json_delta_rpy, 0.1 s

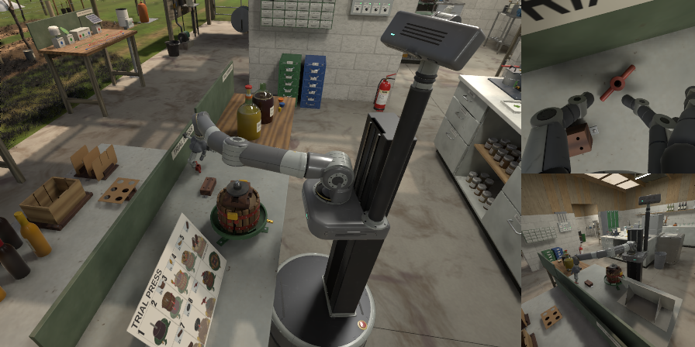R 681 -473 844, 20 -15 -97, -47 -88 4, 48, tips 0 -37 176, 30 124 157, 0 35 178, -30 123 159. Base. Camera 370 878 1790, -2 -79 -61, -100 2 1

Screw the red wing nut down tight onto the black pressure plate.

{"arm": {"position": {"x": 1.3, "y": -7.4, "z": -3.1}, "rotation": {"roll": 1.2, "pitch": 0.2, "yaw": -2.9}}}
